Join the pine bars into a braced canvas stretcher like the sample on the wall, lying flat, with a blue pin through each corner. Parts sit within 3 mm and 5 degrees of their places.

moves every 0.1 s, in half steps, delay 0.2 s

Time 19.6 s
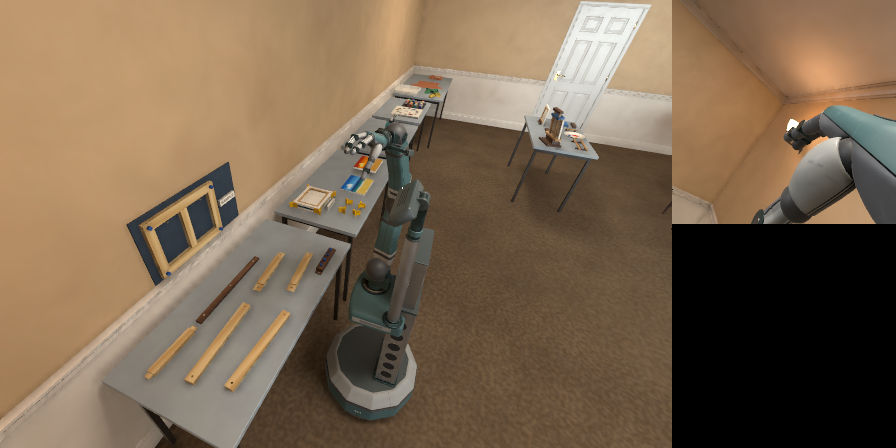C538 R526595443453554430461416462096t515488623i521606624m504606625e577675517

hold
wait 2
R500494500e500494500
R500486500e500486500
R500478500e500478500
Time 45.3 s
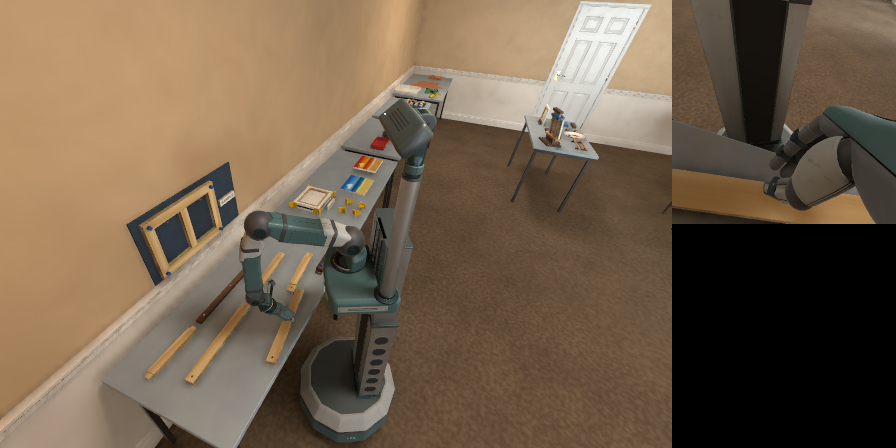C538 R464795462504584555580530448013t515533625i521561626m504561626e449657449

R494506502521560530500t500494500i500506500m500506500
R494506502518562528500t500499500i500501500m500501500
R494506502516564527500t500493500i500507500m500506500
R495504504513566525500t500499500i500501500m500501500
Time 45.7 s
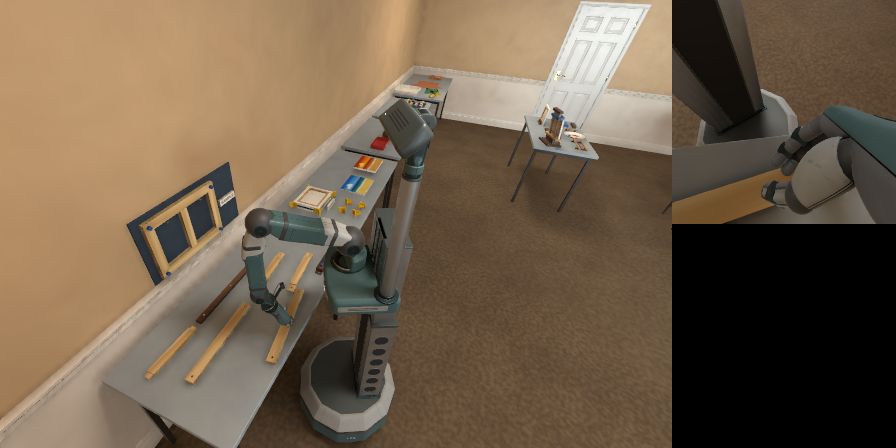C538 R464796462513575565543554428022t515528625i521566626m504566626e450654451

R493504504511566526500t500493500i500506500m500507500
R493504504509566525500t500499500i500501500m500501500
R493504504507568525500t500493500i500507500m500507500
R495502504504568524500t500499500i500501500m500501500
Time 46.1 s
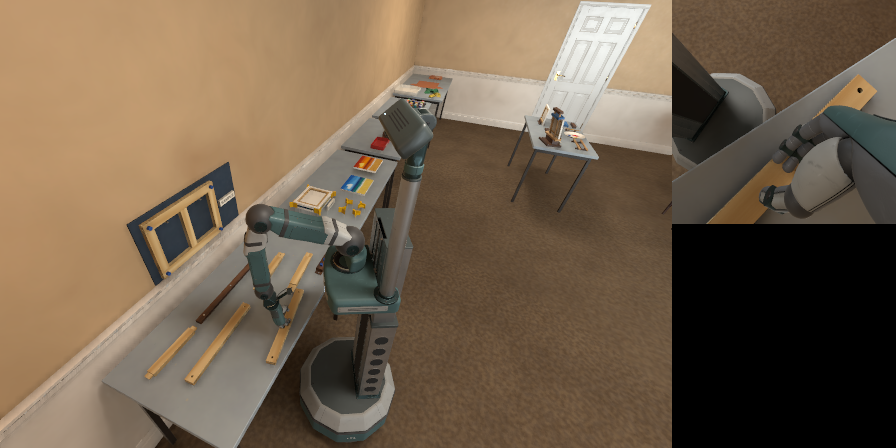C538 R463797462530573562495566425032t515523625i521570626m504571626e450652454

R495502505502568522500t500493500i500506500m500506500
R495502505500568523500t500499500i500501500m500501500
R497504505498568523500t501493500i500507500m500506500
R497504505496568522500t501499500i500501500m500501500
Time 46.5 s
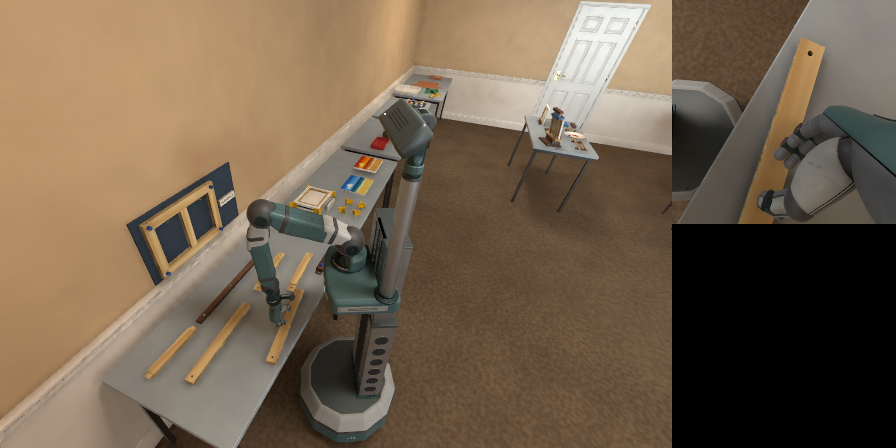C538 R462798463544578545449563441041t515519625i521575626m504575626e450651459

R498502507496568522500t500493500i500506500m500507500
R498502507493568521500t500499500i500501500m500501500
R500502506491568521500t500493500i500507500m500506500
R502504506487566522500t500498500i500501500m500501500
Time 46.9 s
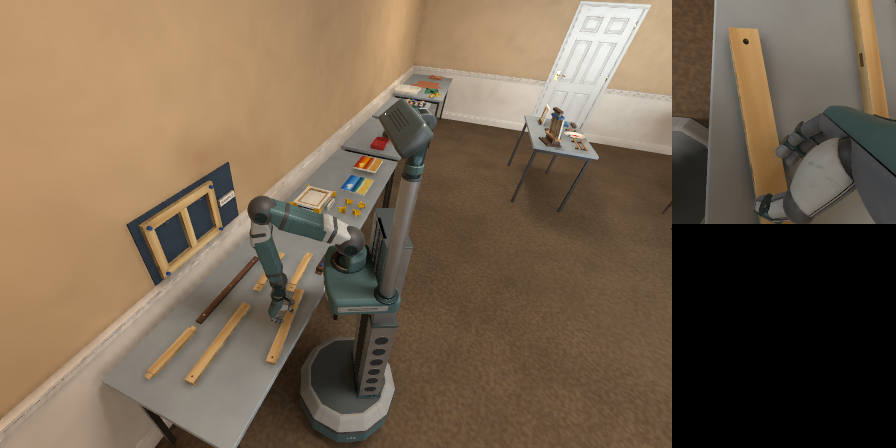C538 R462799463547586519418551474051t515514625i521580626m504580626e449652464

R502504508489558520500t500494500i500506500m500506500
R502502506488548518500
R501500504492532510500
R501502502497514505500
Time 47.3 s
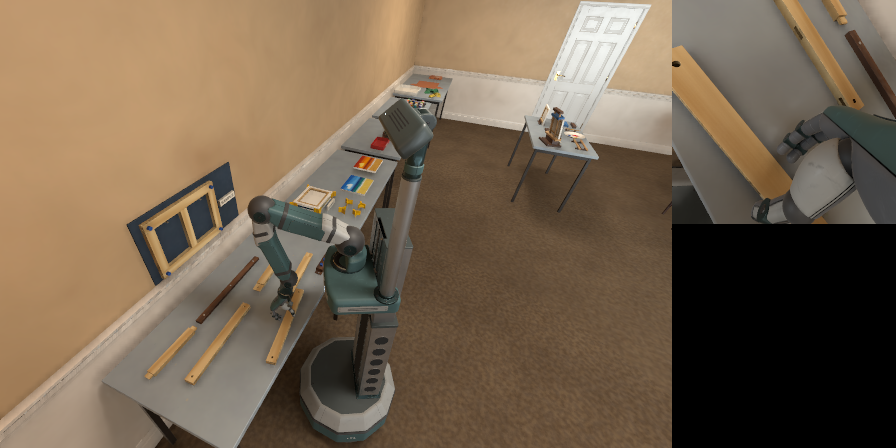C538 R461800463537593492408537510060t515509625i521585626m504585626e448655468

hold
hold
R501516502
R502532501
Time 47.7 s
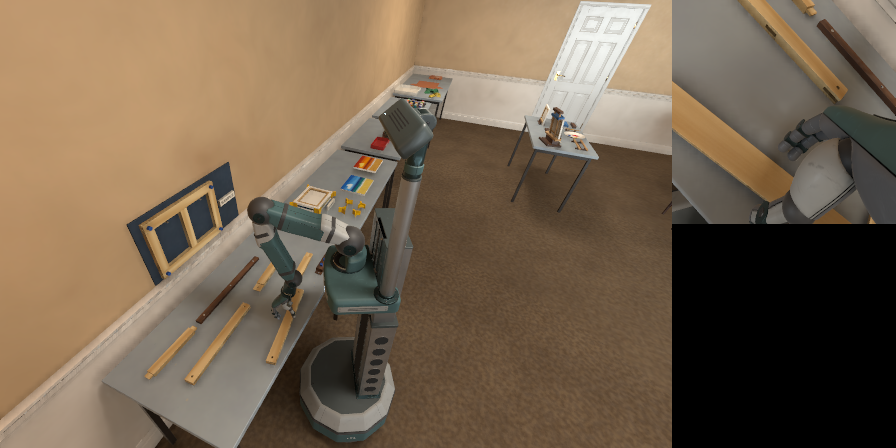C538 R461800463532594486408534519065t515507625i521587626m504587626e447657469

R502538499
R502534499500500500500
R510520497
R518508497
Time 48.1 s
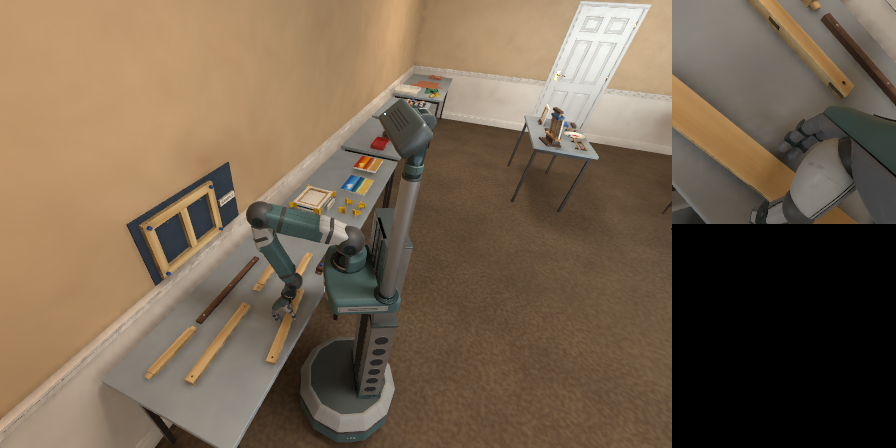C538 R461806463532594486408534519065t515507625i521587626m504587626e445664469

R524500496500502500500
R526500495
R526500495500500500500
R522500496500500500500i500500499m500499499
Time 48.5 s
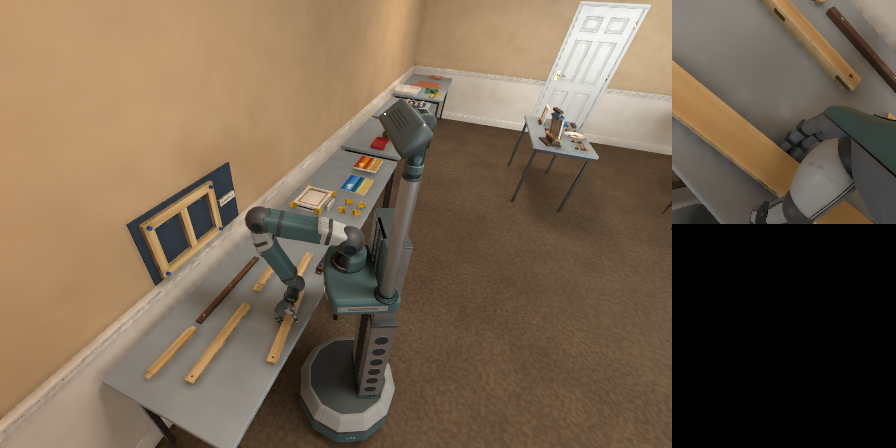C538 R465808462532594486408534519065t515507625i521587626m504587626e444667468

R513500496
hold
hold
hold
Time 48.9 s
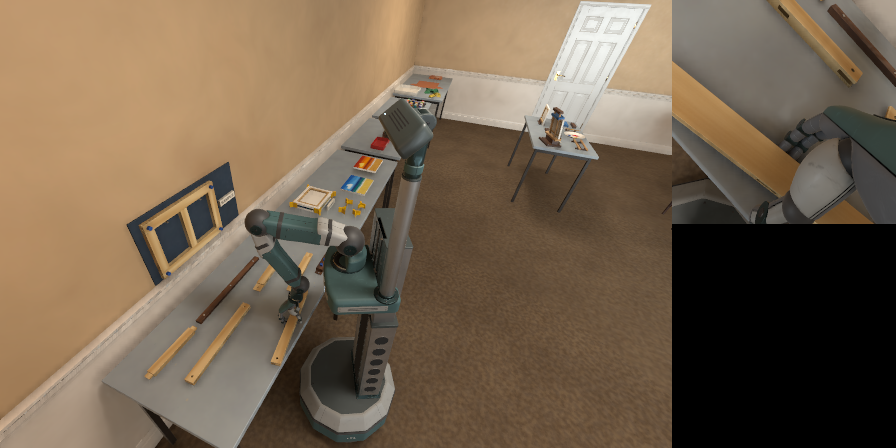C538 R469808462532594485408534519065t515507625i521587625m504587625e444669467

R494478502
R484458500501502502500i500498501
R456450491498502507500t500501500i500499501
R426456481497502511500t500500499i500499500
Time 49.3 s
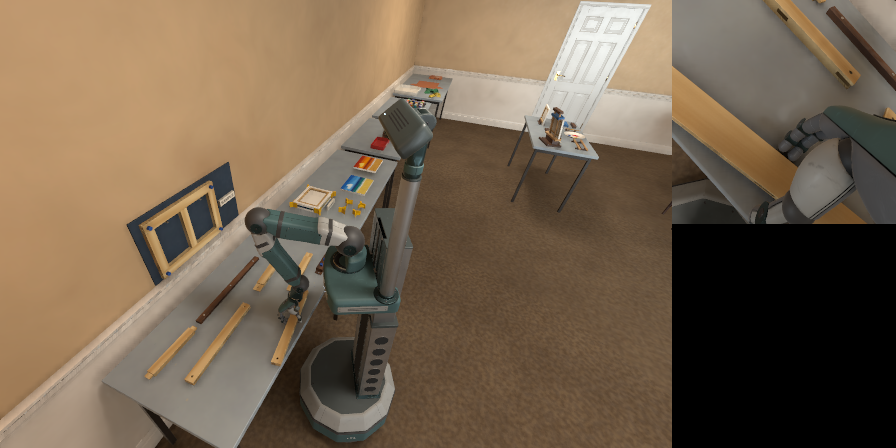C538 R467804462531594485408534520065t515507625i521587625m504587625e445663467

R401472473494504516500t500504500i500497500m500498501
R390488468493506519500t500502500i500499500
R387498467491508519500t500505500i500498500m500498500
R385500467491508519500t500501500i500500499m500499500
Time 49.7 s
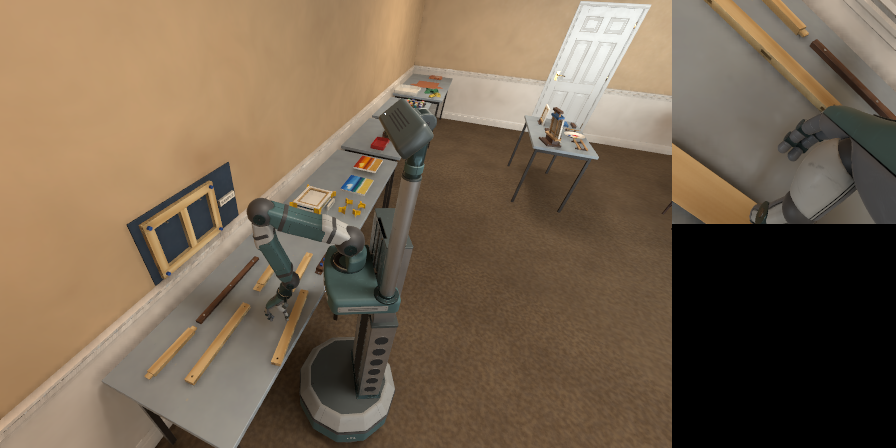C538 R448798456521596481405525521060t515509624i521584626m504585626e448654463

R388500469491508519500i500499500
R386500469489510520500t500501500
R388500469489510520500t500499500i500499500m500499500
R388500469489510520500t500501500
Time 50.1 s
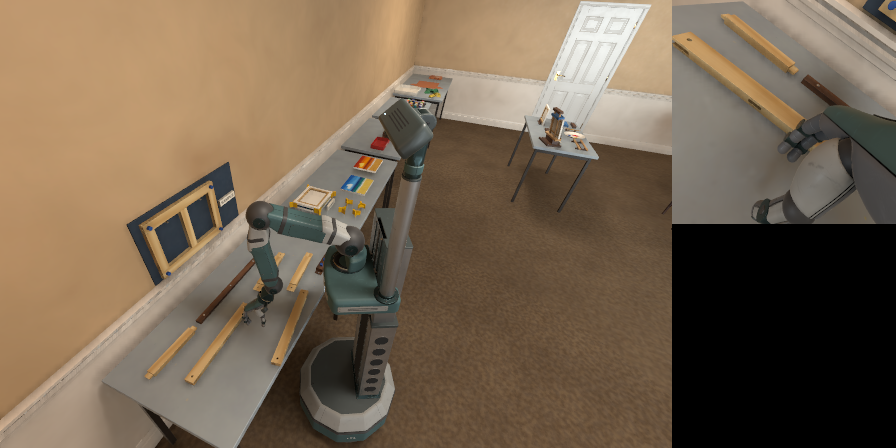C538 R423798449506596473404514526058t515511624i521584626m504584626e448656459

R388504469487510520500t500505500i500497500m500498500
R393510471489510520500t500501500i500499500m500499500
R418522479492506515500m500499500
R446530486494504510500
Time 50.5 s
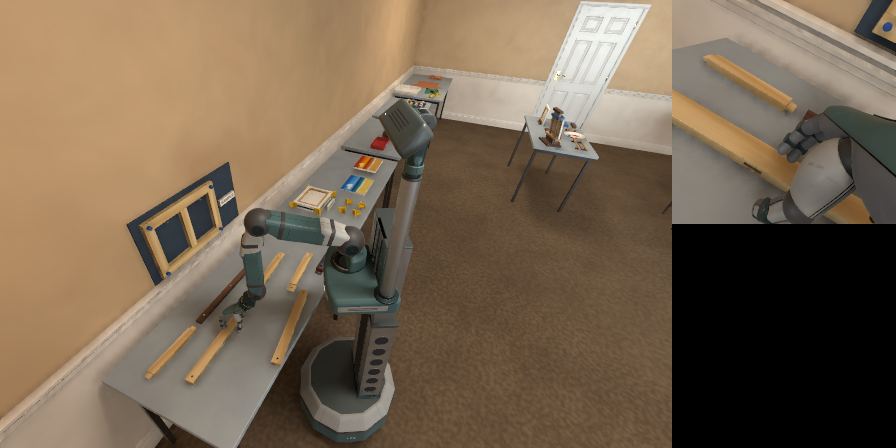C538 R399799442491593465405503532053t515513624i521581625m504583626e446663457

R476522494
R494508500499502502500
R501500502
hold
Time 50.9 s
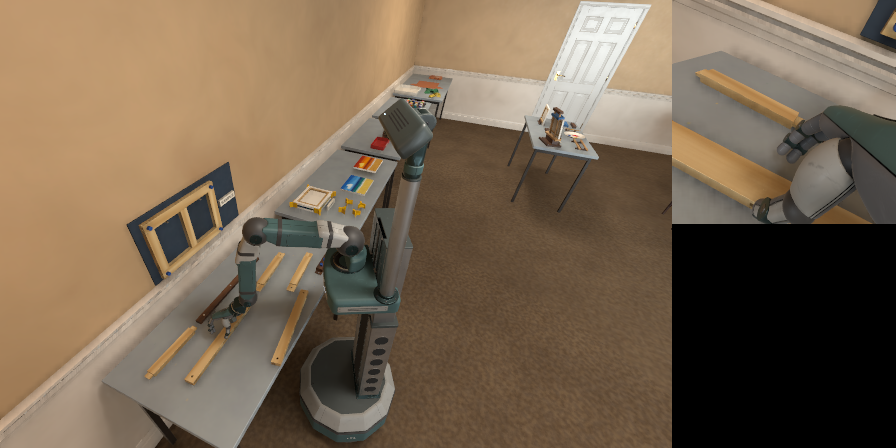C538 R392803440487592463406500533055t515512624i521582625m504582626e444669456

R500502500
R500518500
R500536500t500505500i500495500m500495500
R500540500
R498532501i500495500m500495500
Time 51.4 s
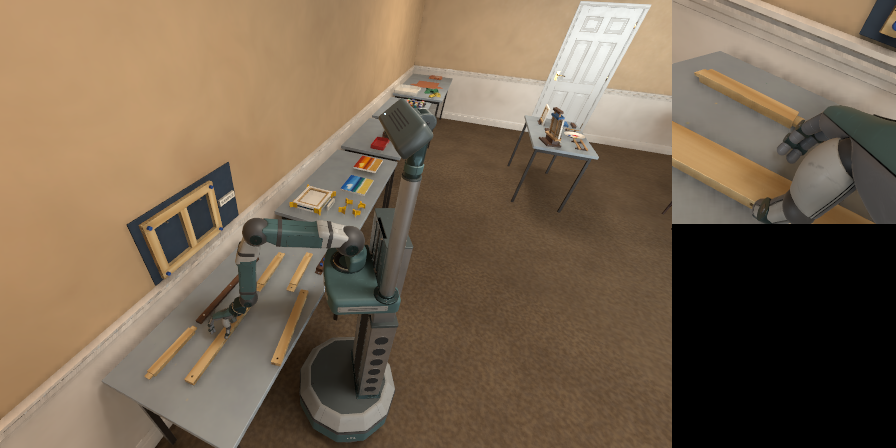C538 R392805440487592462406500534054t515512624i521582625m504582626e444673456

R500518500t500504500i500495500m500494500
Rt500504500i500495500m500494500
Rt500504500i500495500m500494500
Rt500498500i500495500m500497500
